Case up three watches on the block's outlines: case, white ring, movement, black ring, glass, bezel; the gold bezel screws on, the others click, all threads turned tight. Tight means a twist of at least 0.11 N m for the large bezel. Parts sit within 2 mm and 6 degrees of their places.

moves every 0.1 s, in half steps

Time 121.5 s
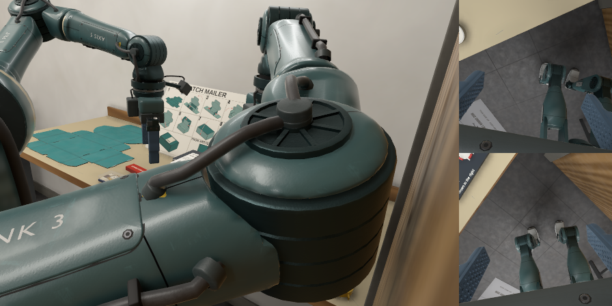C522 R524554359500600500537500407110e517520287 L463568415500600500536500407110e394502441

hold
B501501503
B505504510
B510507521
B516511532
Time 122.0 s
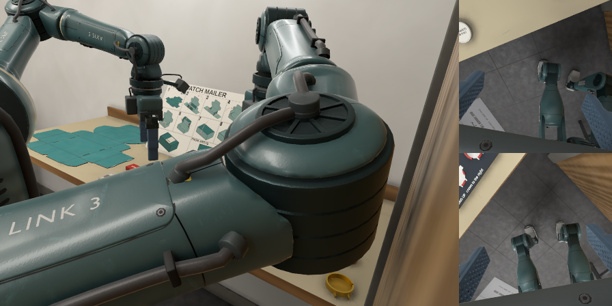C522 R523554366500600500541500409110e519520292 L461568419500600500540500408110e392502443

B521515542
B525519551
B528522559
B531525566
B534527573
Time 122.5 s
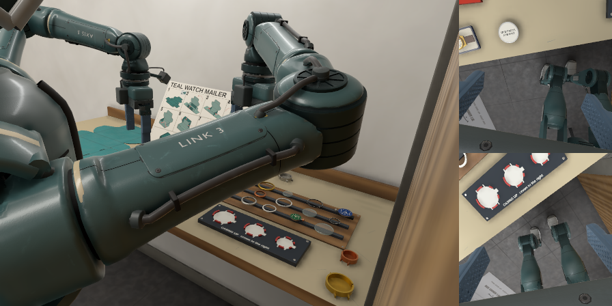C522 R519554404500600500559500419110e529520328 L447568443500600500558500419110e375502451

B536529577
B537530581
B538531581
B538531583
B538531582
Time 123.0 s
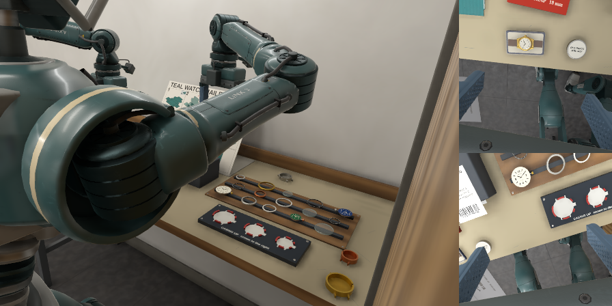C522 R499554455500600500580500440110e531519385 L419569472500600500580500439110e348502458

B536529578
B535528574
B533526570
B530523563
B525520554
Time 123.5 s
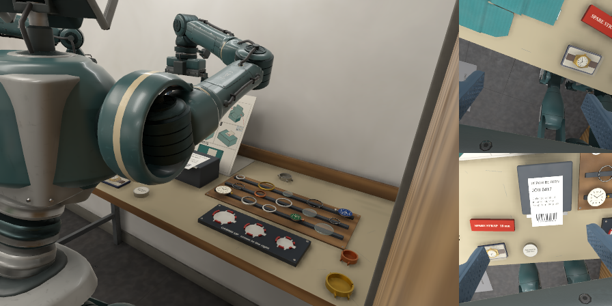C522 R470555493501600500593499462110e519520434 L389569488500600500592500462110e323502457

B521516545
B517513536
B512509526
B507505515
hold
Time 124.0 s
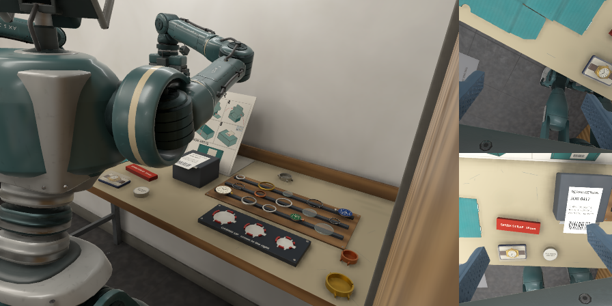C522 R456554505501600500596499472110e509519455 L375569492500600500596500471110e312502454

hold
hold
hold
hold
R524508482500492500495e531490483
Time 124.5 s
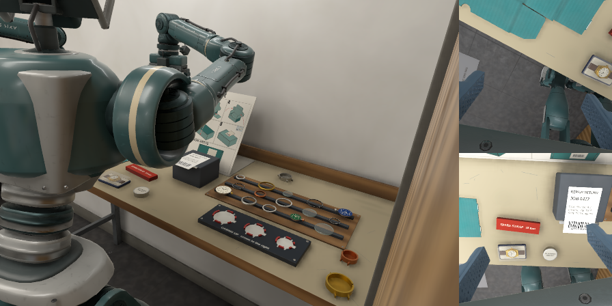C522 R457555504500600500596500472110e509520455 L376569492500600500596500471110e312502454

R553518461500484500488e565494466
R581528444500478500500e590508452
R595534437500474500492
R604540434500472500500
R607544436498470500493
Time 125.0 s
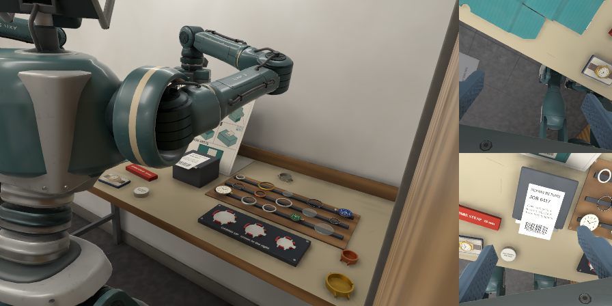C522 R480563489500600501600500494086e531523441 L376569492500600500596500471110e312502454

R607546440498470500500
R608548446498470500492
R610552454500470500500e564532408
R611554462500470500493e554528407
R610556470500472500500e541526416
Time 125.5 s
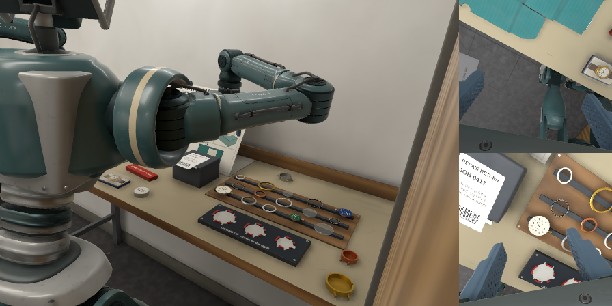C522 R509577477500600501598500521068e550533418 L376569492500600500596500471110e312502454

R610560478498470498492
R614564492500470498500
R611566504500470498500
R608568518500470500500
R604568535500470500500
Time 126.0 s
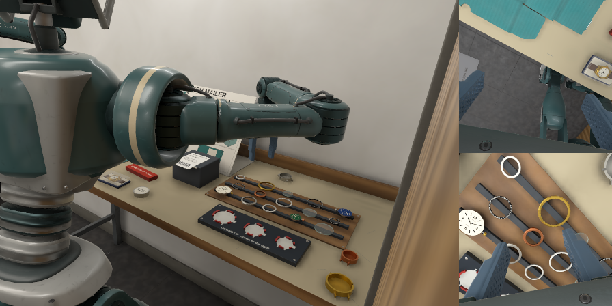C522 R538594477499600500588501547060e555540404 L376568492500600500596500471110e312502454

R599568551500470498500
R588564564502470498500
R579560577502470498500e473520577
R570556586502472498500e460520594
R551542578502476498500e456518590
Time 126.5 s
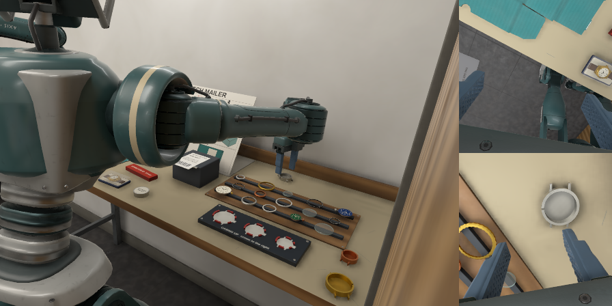C522 R559610495500600499574501568060e550545419 L376568492500600500596500471110e312502454

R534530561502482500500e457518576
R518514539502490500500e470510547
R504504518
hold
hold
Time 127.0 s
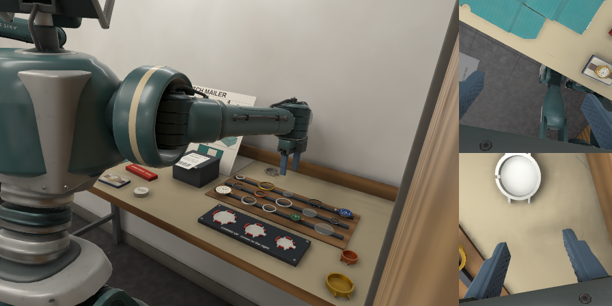C522 R563613501500600500569500572060e544548429 L376568492500600500596500471110e312502454

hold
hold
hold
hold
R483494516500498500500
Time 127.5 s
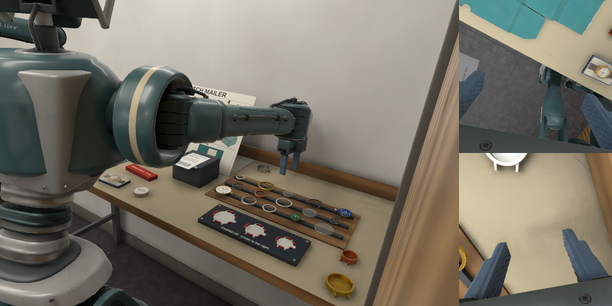C522 R562613501500600500569500572060e544548429 L376568492500600500596500471110e312502454

R467488531500494500500
R448490547500492500500
R440496552500492500500
R448500547500494500500
R461500534500494500500
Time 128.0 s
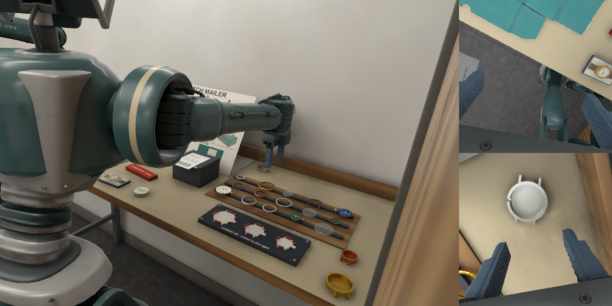C522 R550611513500600500565500576060e536548439 L376569492500600500596500471110e312502454

R480500518
hold
hold
hold
R479514516500484500497
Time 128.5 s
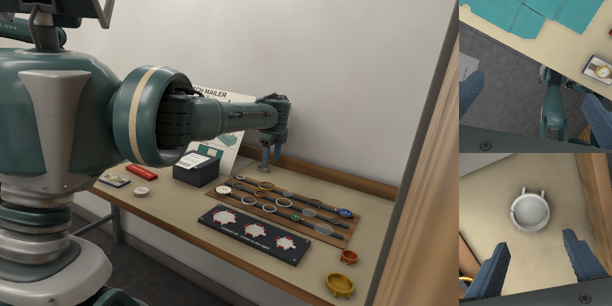C522 R548611515500600500563500578060e533548441 L376568492500600500596500471110e312502454

R463528532500472500500
R468536527500478500500
R491530509500492498500
R502524500
R502514500
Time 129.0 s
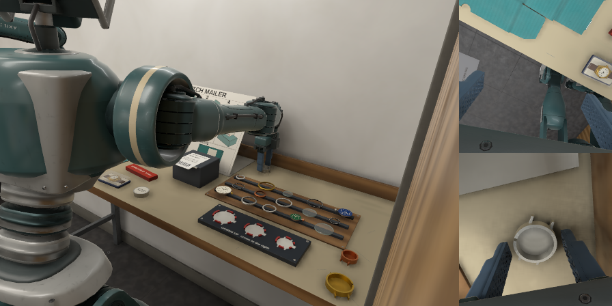C522 R543619519500600500552500585057e526552447 L376568492500600500596500471110e312502454

R500506500
R500502500
hold
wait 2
R500500500500500500485
hold
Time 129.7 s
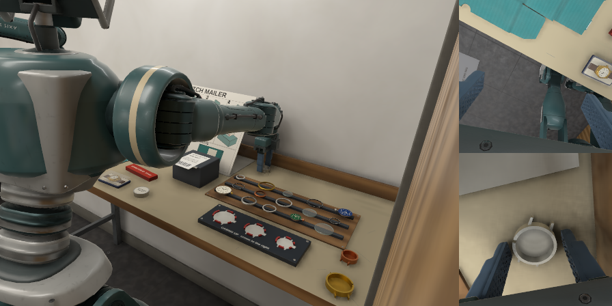C522 R543619519500600500552500585054e526552447 L376568492500600500596500471110e312502454

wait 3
R500500500500500500495
hold
hold
R500486500
R500472496500498500500
R496456476500484502500e549470463
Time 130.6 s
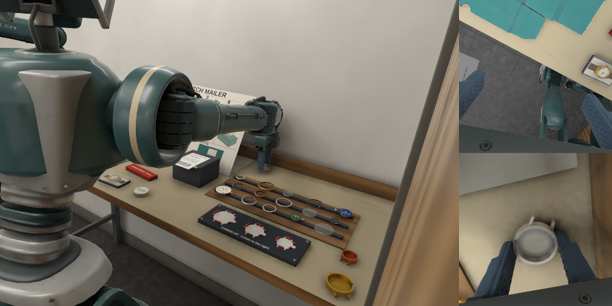C522 R543616519500600500552500585046e527551446 L376569492500600500596500471110e312502454

R494448454500468502500
R491458426500452500500
R488478407500438500500
R486494389498428502500
R483500381498422502500
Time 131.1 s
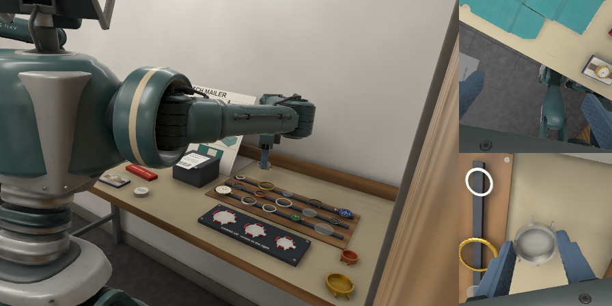C522 R540608499501600500509500600046e547545424 L376568492500600500596500471110e312502454

R483500381498420502500e549492395
R483500379500418500500e540488392
R483500377500416500500e532486389
R483500379498418502500
R485500379498418502500
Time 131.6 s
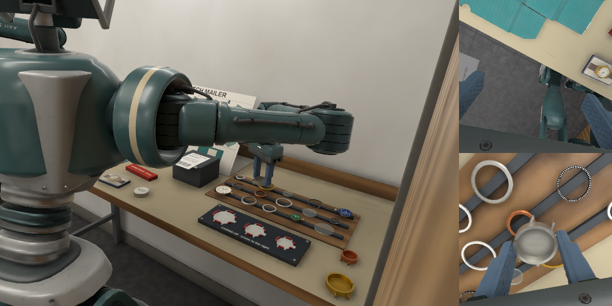C522 R536608467500600501440499580046e557543396 L376568492500600500596500471110e312502454

R485502379498418500500
R485500379500418500500
R483500379500418500500
R486502389498426500500
R488508413498442500500
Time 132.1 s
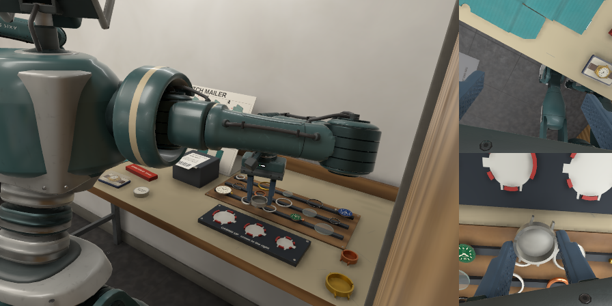C522 R532609436500600501402500520046e555540366 L376568492500600500596500471110e312502454

R493510444498462500500
R496506474498482500500
R499502492500494500500
hold
hold
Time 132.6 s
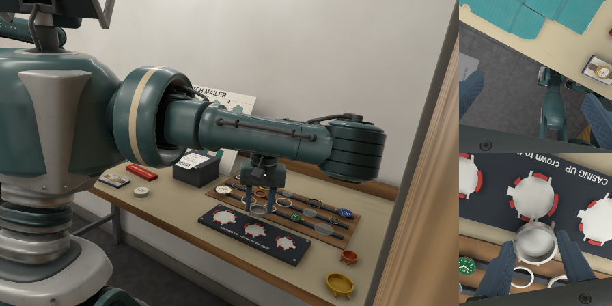C522 R531610429500600500400500502046e553539359 L376569492500600500596500471110e312502454

B496500499
B486502496
B475505492
B472506491
B481503494
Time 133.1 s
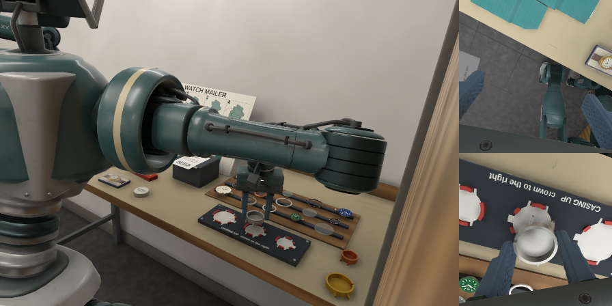C522 R527610419500600500400500504046e549539349 L374568485500600500595500469110e309502448

hold
hold
hold
hold
hold
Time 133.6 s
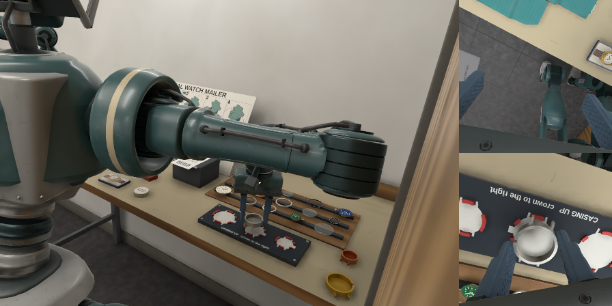C522 R527610418500600500400500505046e548539347 L374568484500600500595500469110e309502447

hold
R506516503
R511528505
R508522503
R502508502
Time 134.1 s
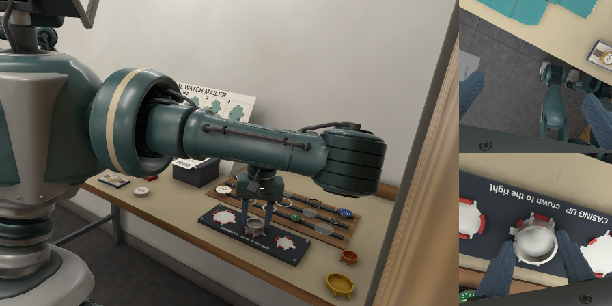C522 R529614418500600500400500505046e548539349 L374569484500600500595500469110e309502447

R500500500
hold
R500500500
R500506500
R500512500
R500514500
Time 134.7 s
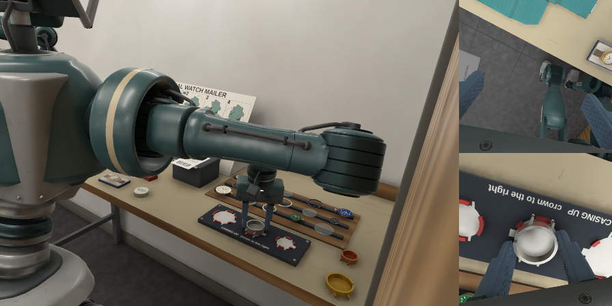C522 R529615418500600500400500505046e549539349 L374568484500600500595500469110e309502447

R500510500
hold
hold
R500502500500500500510
R500502500500500500506
hold
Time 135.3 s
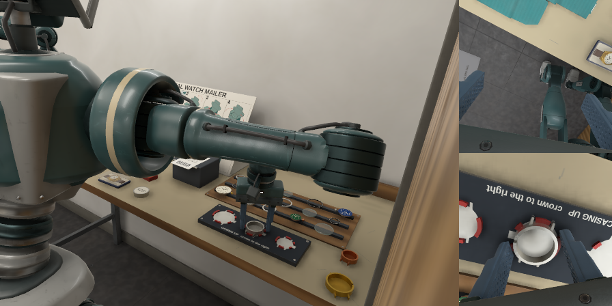C522 R529617418500600500400500505055e549539349 L374569484500600500595500469110e309502447

hold
R500502500
R500506500
hold
R500504500
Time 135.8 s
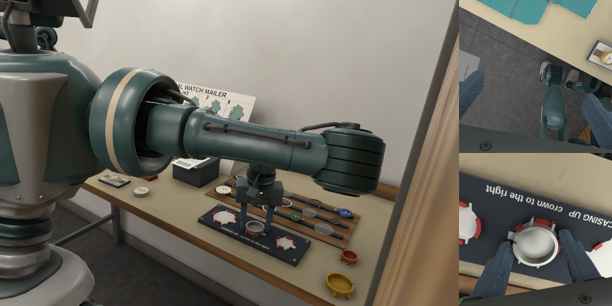C522 R529617418500600500400500505052e549539350 L374568484500600500595500469110e309502447

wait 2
R500490500
R500476502500504500500
R505464512500522500500
R508464521500546500497
R515478533500570500500
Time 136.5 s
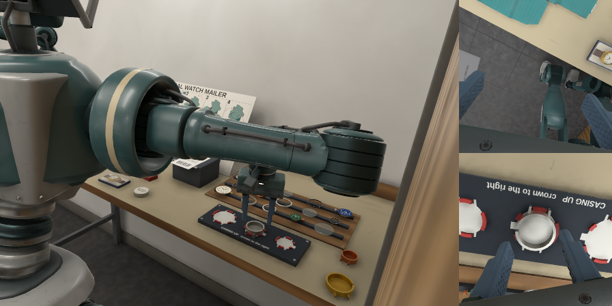C522 R530611421500600500402500521050e549539350 L374568484500600500595500469110e309502447

R518494539500586500500
R518500541500592500500
R518500543500594500500
R518500543500596500500
R518500543500594500497
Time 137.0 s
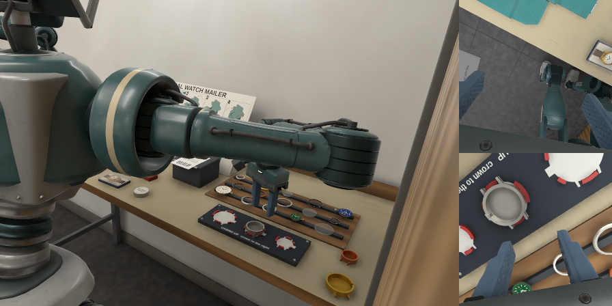C522 R534610431500600500448500586049e551541359 L374568484500600500595500469110e309502447

R518500543500596500500
R518500541500594500500
R518500541500594500500e507500535
R518502541500592500500
R515510535500574500500
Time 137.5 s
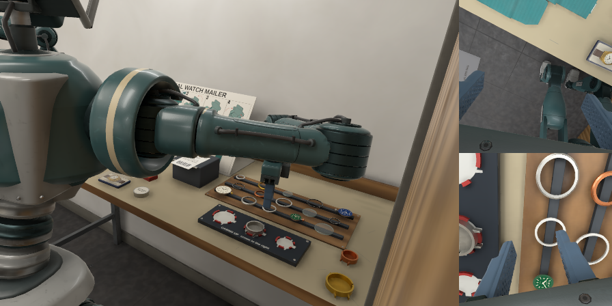C522 R539610442500600500531500595046e553542369 L374569484500600500595500469110e309502447

R510518523500554500500
R505514512500530500500
R502504504
hold
hold
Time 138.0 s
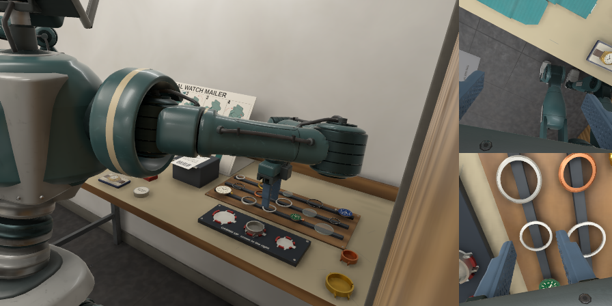C522 R540612445500600500554500584046e553544373 L374568484500600500595500469110e309502447

R500512500
R502524500
R502528500
R502522500
R500512500
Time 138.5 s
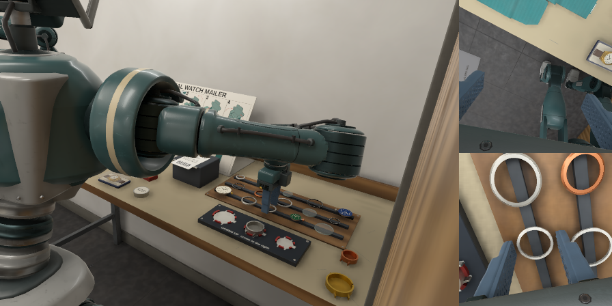C522 R541618445500600500554500584046e553545374 L374568484500600500595500469110e309502447

hold
hold
R500500500500500500489
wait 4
R500500500500500500495
hold
hold
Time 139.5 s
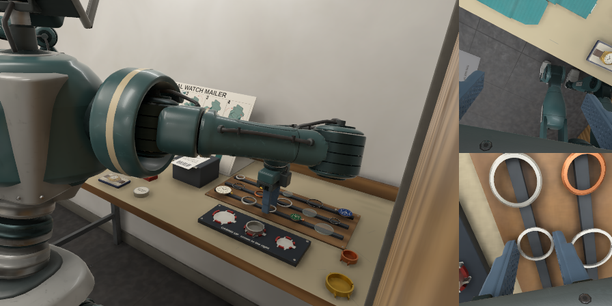C522 R541618445500600500554500584039e553545374 L374568484500600500595500469110e309502447

R500486500
R498474496
R490470481
R482474459
R474484438
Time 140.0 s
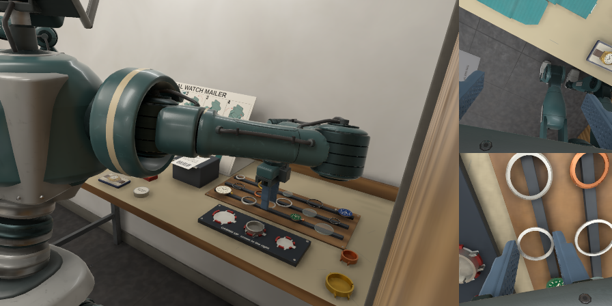C522 R539612441500600500554500584039e553543369 L374569484500600500595500469110e309502447

R467494423
R462500415
R465500419
R470500434
R478500452
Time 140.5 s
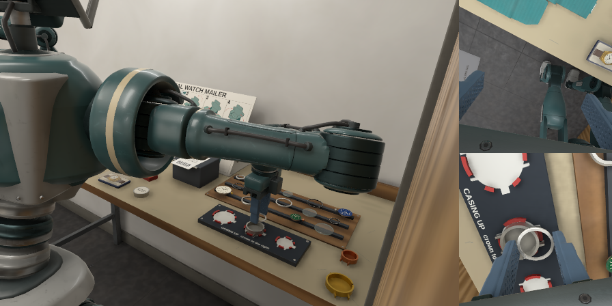C522 R531611423500600500554500584039e549539351 L374568484500600500595500469110e309502447

R488500475
hold
hold
hold
hold
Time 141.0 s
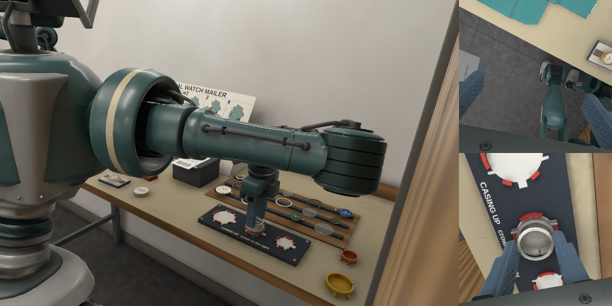C522 R528612418500600500554500584039e548539348 L374568484500600500595500469110e309502447

R504500500
R508502501
R504512500
R496520500
R494516499
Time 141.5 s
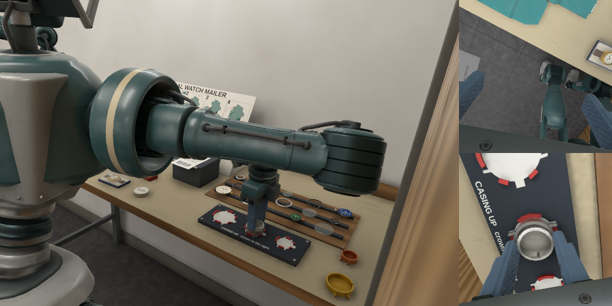C522 R529614418500600500554500584039e548539349 L374568484500600500595500469110e309502447

hold
hold
hold
R500500502500500500510
R500500500500500500507
hold
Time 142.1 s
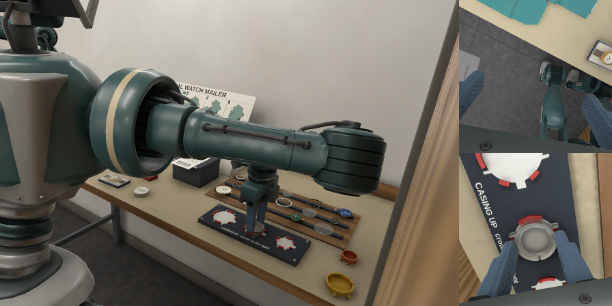C522 R529614418500600500554500584046e549539349 L374568484500600500595500469110e309502447

hold
hold
hold
R500486500
R504474502
R527476510
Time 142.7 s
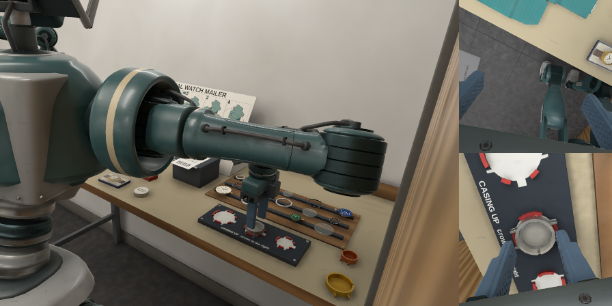C522 R529611418500600500554500584046e548538348 L374568484500600500595500469110e309502447

R552486521
R577494531
R596498539
R604500543
R604500543
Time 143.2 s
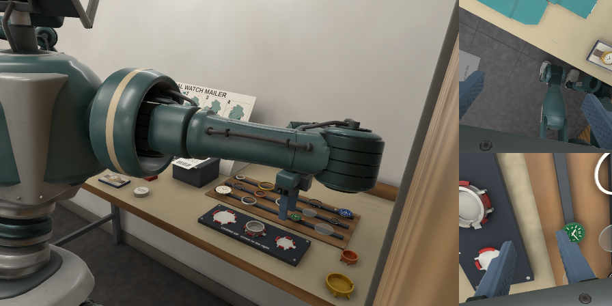C522 R552610428499600500554501584046e550540353 L374568484500600500595500469110e309502447

R604500541
R606502541
R604502541
R604500543e510506563
R604500543e507502576
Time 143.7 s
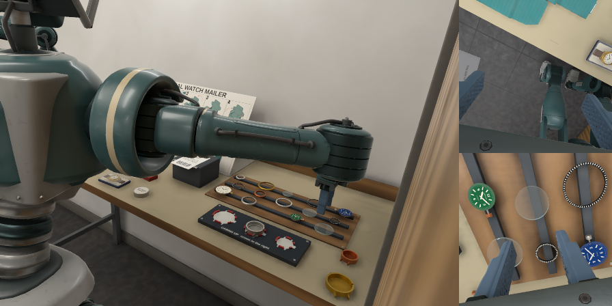C522 R579610438499600500554501584046e553543368 L374568484500600500595500469110e309502447

R602500541502500496500
R583510533
R560516523
R531514513
hold
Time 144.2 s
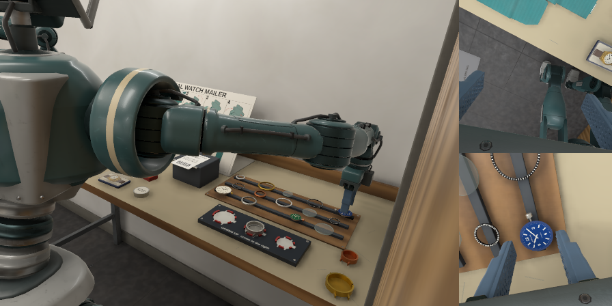C522 R595612445499600500554500584046e552545384 L374568484500600500595500469110e309502447

R502500500
hold
R500502500500498500500
R500510502500490500500
R498518504500482500500
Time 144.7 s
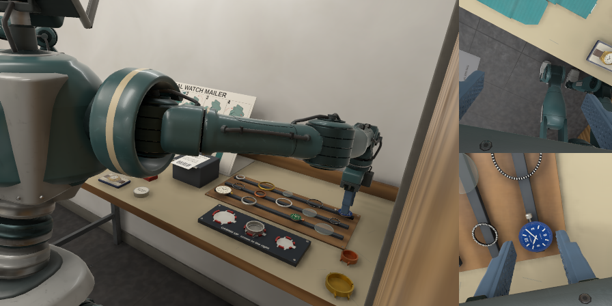C522 R595613445500600500550500587046e552545385 L374568484500600500595500469110e309502447

R498522502500486500500
R498522500
R500514500
hold
hold
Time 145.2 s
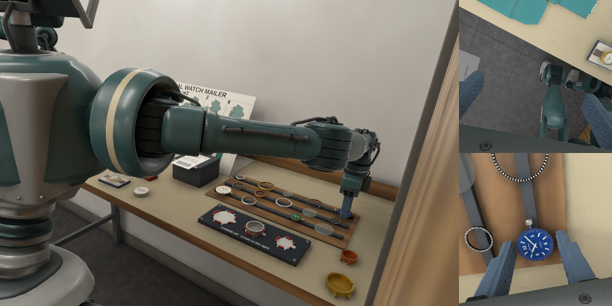C522 R595617445500600500546500589046e552547386 L374568484500600500595500469110e309502447

R500500500500500500489
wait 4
R500500500500500500496
hold
hold
R500486500
R496474498500504500500
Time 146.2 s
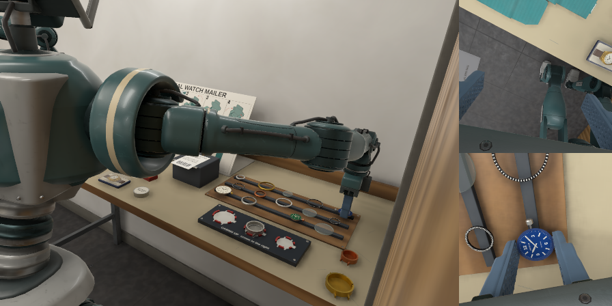C522 R595616445500600500546500589039e552546385 L374569484500600500595500469110e309502447

R481468492500526500500
R462472483500554500500
R444484477500580500500
R429494472500596502500
R423500469498606502500
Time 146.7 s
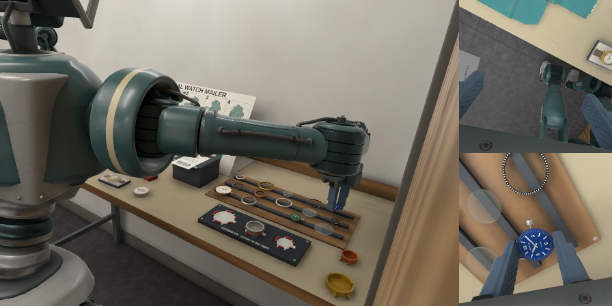C522 R584611441501600501584499554039e553544373 L374568484500600500595500469110e309502447

R423500469498610502500
R421500469500612502500
R423500469500610502500
R421500469500610502500
R421500469500610502500
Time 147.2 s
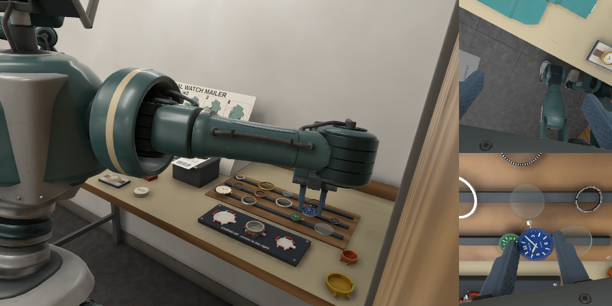C522 R566611433500600500595500468039e552541360 L374568484500600500595500469110e309502447

R421502467500610502500
R421500467500612502500
R421500469498612502500
R423500471498612502500
R423500469498612500500
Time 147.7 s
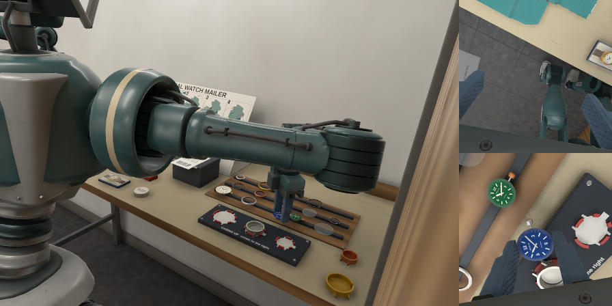C522 R543611424500600500515500401039e549539351 L374569484500600500595500469110e309502447

R423500469500610500500e492500477 Le500500500
R435500474500592500500
R454498482500566502500
R475500488498538502500
R492500497500516500500
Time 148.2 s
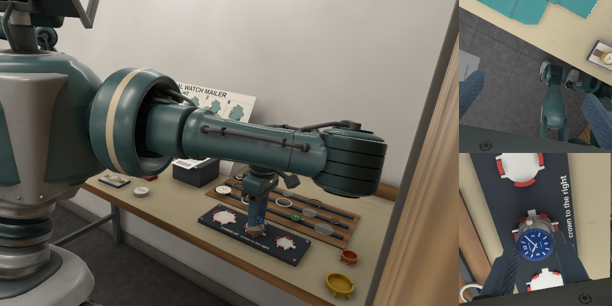C522 R529611418500600500447500415039e548539348 L374569484500600500595500469110e309502447

hold
R500500500
hold
R498500502
R499502506
R500514504
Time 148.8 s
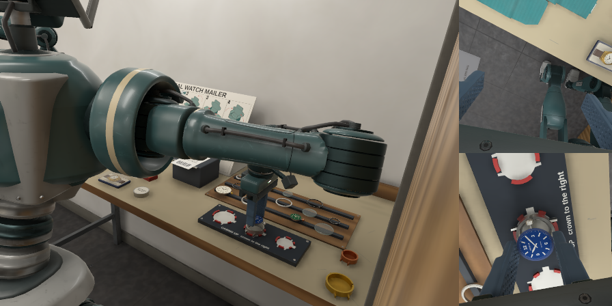C522 R528611419500600500446500416039e548539348 L374568484500600500595500469110e309502447

R502526498
R502520496
R500508498
hold
hold
R498500498
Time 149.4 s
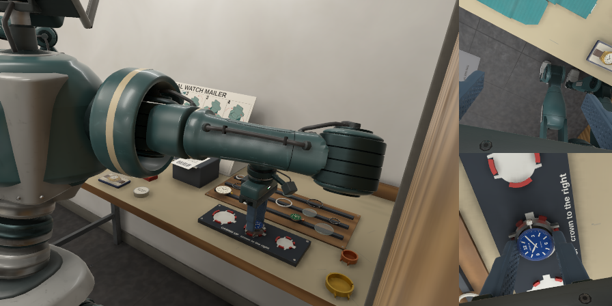C522 R529615418500600500446500416039e549539349 L374568484500600500595500469110e309502447

R498500496
hold
R502500502
hold
hold
